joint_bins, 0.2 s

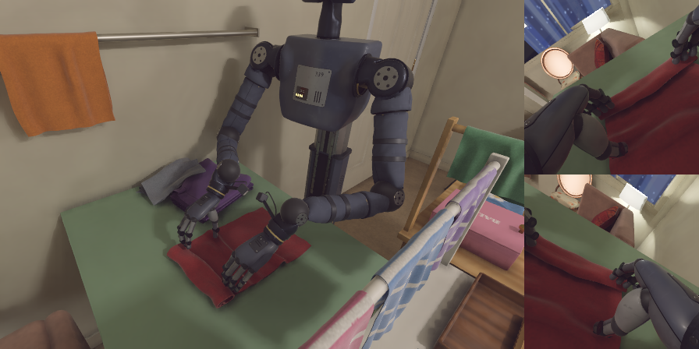R joints 24 16 -49 94 -9 -66 67, 568 -53 839, 20 14 -97, 97 -17 18, 77, tips 15 0 124, 21 93 126, 4 93 125, -13 91 122, -27 91 109. L joints 17 20 -29 94 17 -50 24, 582 117 840, 16 -20 -97, -97 16 -20, 63, tips 15 -8 125, 21 -85 126, 4 -86 125, -12 -85 122, -27 -87 109. Torso joints 771. Base. Camera 918 458 1441, -66 -54 -53, -64 76 3

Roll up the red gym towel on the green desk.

128 128 128 132 121 128 129 202 128 129 128 128 126 128 128 126 128 128 126 128 128 128 128 127 128 130 133 125 131 129 182 128 126 128 128 129 128 128 129 128 128 130 128 128 129 128 128 128 128 128
